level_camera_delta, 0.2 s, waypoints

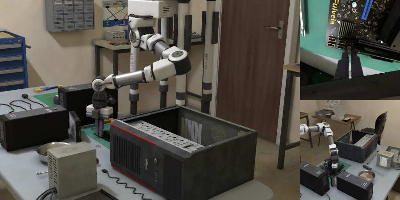R -218 705 1880, -2 100 -4, 93 0 -38, 7. Base. Camera 731, 0 28 96, 100 -1 0

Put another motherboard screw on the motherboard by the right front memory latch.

R501505500500500500499
